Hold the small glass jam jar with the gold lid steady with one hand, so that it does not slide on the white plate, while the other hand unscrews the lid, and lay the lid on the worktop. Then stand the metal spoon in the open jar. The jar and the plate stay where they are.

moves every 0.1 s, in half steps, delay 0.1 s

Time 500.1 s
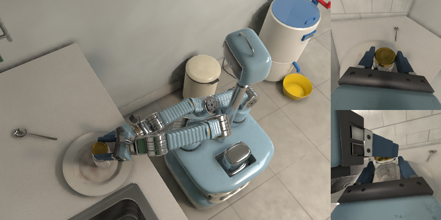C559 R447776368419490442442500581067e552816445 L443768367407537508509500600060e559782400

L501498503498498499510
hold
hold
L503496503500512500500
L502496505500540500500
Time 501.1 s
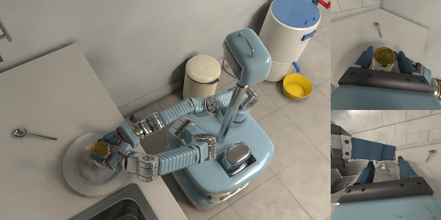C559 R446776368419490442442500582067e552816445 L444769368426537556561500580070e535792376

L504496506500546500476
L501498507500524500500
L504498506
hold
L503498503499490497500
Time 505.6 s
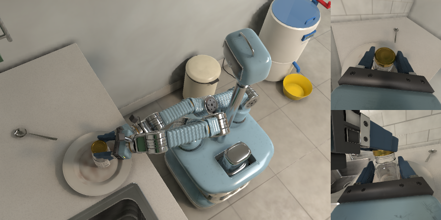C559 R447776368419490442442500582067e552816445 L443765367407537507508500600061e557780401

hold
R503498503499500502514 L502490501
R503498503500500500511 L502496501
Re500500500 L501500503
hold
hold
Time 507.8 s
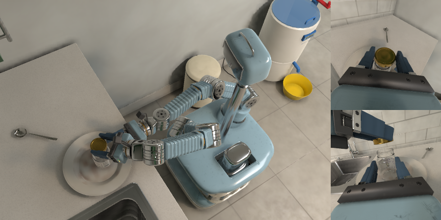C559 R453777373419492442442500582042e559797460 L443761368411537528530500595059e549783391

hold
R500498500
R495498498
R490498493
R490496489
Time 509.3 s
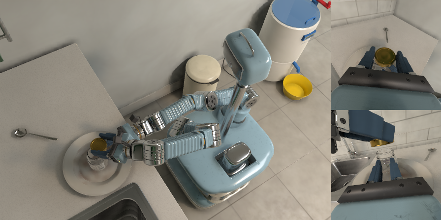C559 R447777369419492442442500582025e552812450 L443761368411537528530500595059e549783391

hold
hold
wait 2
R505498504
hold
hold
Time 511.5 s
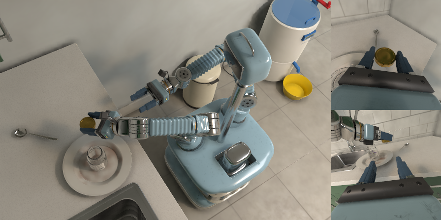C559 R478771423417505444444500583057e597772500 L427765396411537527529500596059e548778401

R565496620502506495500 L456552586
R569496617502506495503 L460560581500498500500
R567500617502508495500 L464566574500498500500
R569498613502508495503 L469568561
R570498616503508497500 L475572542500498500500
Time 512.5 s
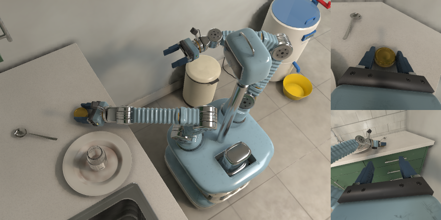C559 R510771481411513456455501590070e641774502 L413794420411537525527500596059e545776405

R502494501 L500498500
hold
hold
R501496498
hold
L503488497500500500497
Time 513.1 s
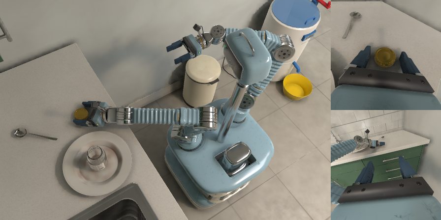C559 R510771482411514456456500590070e641774502 L413794420411538525527500596082e545776405

L507456494499500497500e499496506
L503430484498498495500
L480434461496494483489
L452458440495490472478
L434478427493490466500
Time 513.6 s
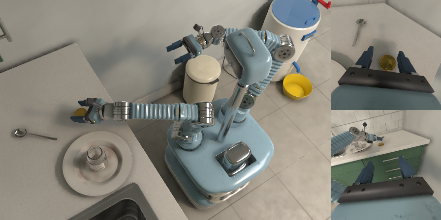C559 R510771482411514456456500590070e641774502 L409782412415548521524499597057e536773410

L428486425491488466489
L433488429492488468500
L437488433492488468500
L458490456494492478500
L479494482
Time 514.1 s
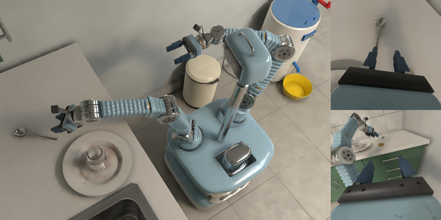C559 R510771482411514456456500590070e641774502 L394780396430571511515500599046e500777415

hold
L503494499
hold
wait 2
R501498498
L503494497
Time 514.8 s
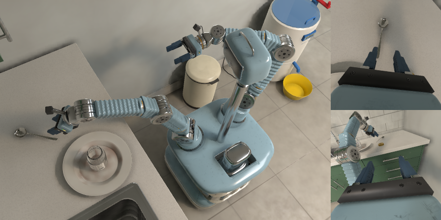C559 R510771482411514456456500590070e641774502 L393780396430571510514500599046e499777415

hold
R503496499
hold
hold
R503498499 L480514496500500500492
L458532491500500500485
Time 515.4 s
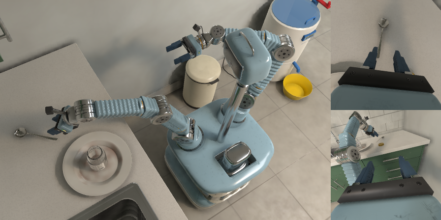C559 R510771482411514456456500590070e641774502 L393780395430571510514500599046e498778416

L447546488
L453542488
L467534490
L479528493
L487524494
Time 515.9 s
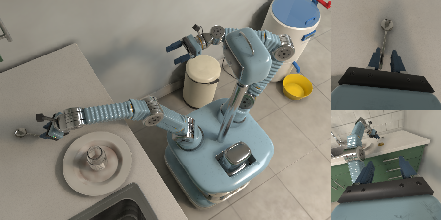C559 R510771482411514456456500590070e641774502 L382791392430571510515500599031e489782416

L489524495
L495514498
hold
hold
hold
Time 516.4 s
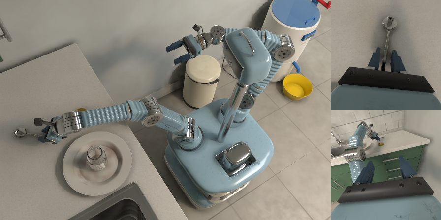C559 R510771482411514456456500590070e641774502 L379795392430571510514500599031e489782416

L502496501500500500469
hold
hold
hold
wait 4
L513476501
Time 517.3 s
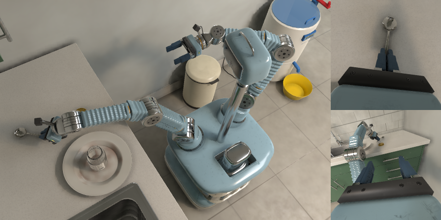C559 R510771482411514456456500590070e641774502 L379795392430571510514500599009e489782416

L524454504
L544436510
L555436515
L543454512
hold
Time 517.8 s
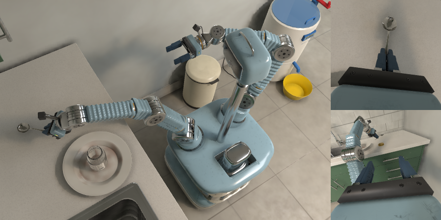C559 R510771482411514456456500590070e641774502 L388784394430571510514500599009e494779416

L504496502
hold
hold
hold
L530458481475518513500
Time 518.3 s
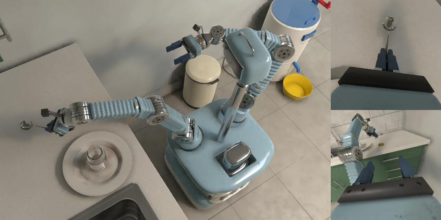C559 R510771482411514456456500590070e641774502 L389783395430571510514500599009e494779416

L558418462448536525500
L577392453434546532500
L575396454432546531500
L576402455429544528500
L580404456424544528500
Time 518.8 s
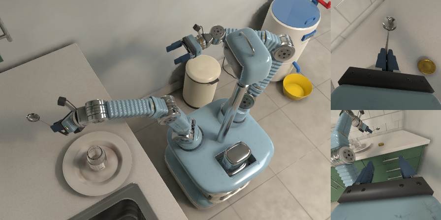C559 R510771482411514456456500590070e641774502 L403763386419558504538549579009e511774413

L584410458420544524500
L584418463415542520500
L583430464413538514500
L585440470409536513500
L582452472411532509500
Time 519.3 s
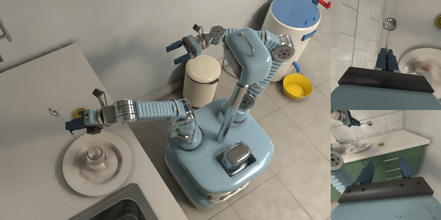C559 R510771482411514456456500590070e641774502 L424744376410544498544589510009e525773408

L583458475409532504500
L579470480409530499500
L577478483408528497500
L578486486407526494500
L577492488408524490500
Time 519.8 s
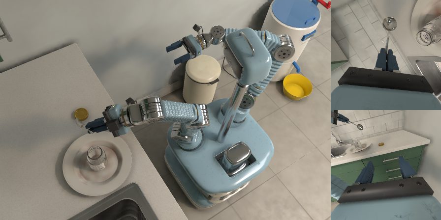C559 R510771482411514456456500590070e641774502 L443736371408538489535565433009e542775406

L575498489406522490500
L566500489411522489500
L531512489436516492500
L492522488465510496500
L479518493
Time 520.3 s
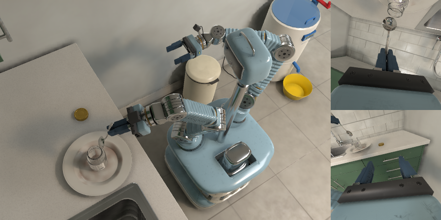C559 R510771482411514456456500590070e641774502 L457737368408534479523503403009e555779404

hold
L502498501500500500500
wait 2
L500496500
L498498499
L492510499501500498500
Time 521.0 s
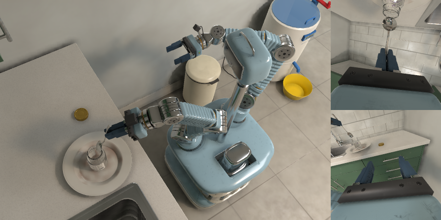C559 R510771482411514456456500590070e641774502 L455739367408534479522500403009e555779403

L484522497500500496500
L480530496500500496500
L480532496502500496500
L482532496502500496500
L484532497
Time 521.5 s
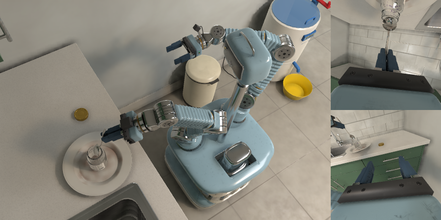C559 R510771482411514456456500590070e641774502 L450746366410537479522500403009e556779402

L486534498500500496500
L486534498
L487538499502500496500
L490542498502500495500
L493546497501500492500
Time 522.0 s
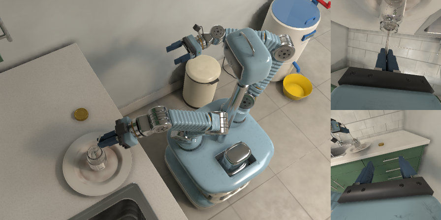C559 R510771482411514456456500590070e641774502 L446756365411540480522500403009e557780402

L492548499501500492500
L496540500501500494500
L500528500
L502514501501500498500
hold
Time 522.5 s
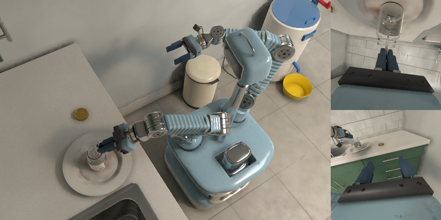C559 R510771482411514456456500590070e641774502 L445766365413545480522500403009e559781402

L500498500
hold
hold
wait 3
L499498502
hold
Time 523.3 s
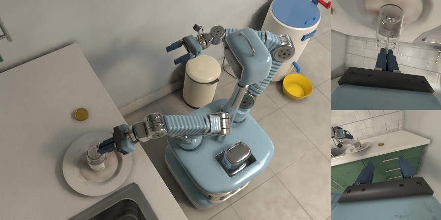C559 R510771482411514456456500590070e641774502 L445766365413545480522500403009e559781402

hold
hold
L502496501500500500517
hold
hold
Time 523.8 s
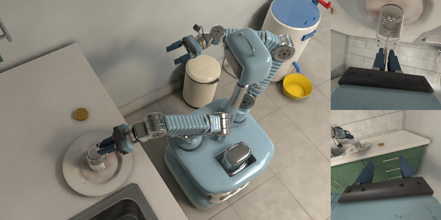C559 R510771482411514456456500590070e641774502 L444766365413545480522500403026e559781402

hold
L506498501500500500514
L532494507
L562488514500500500515
L583480519
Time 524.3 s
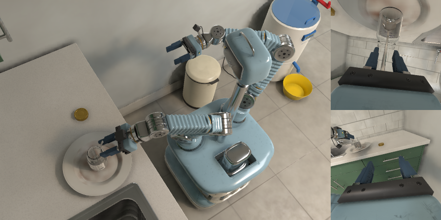C559 R510771482411514456456500590070e641774502 L450766366413545480522500403054e564782403

L590476520500500500516
L593472521
L590472520
L562480514
hold
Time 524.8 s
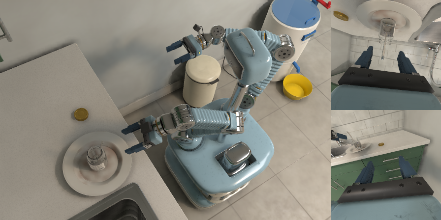C559 R510771482411514456456500590070e641774502 L471760371413545480523500403070e576787407

hold
hold
hold
L502498501
hold
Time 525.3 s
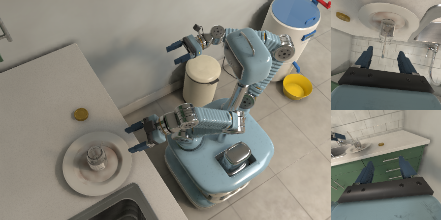C559 R510771482411514456456500590070e641774502 L471760371413545480522500403070e576787407

hold
hold
hold
hold
hold
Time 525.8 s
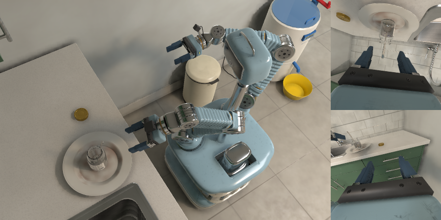C559 R510771482411514456456500590070e641774502 L471760371413545480522500403070e576787407

done
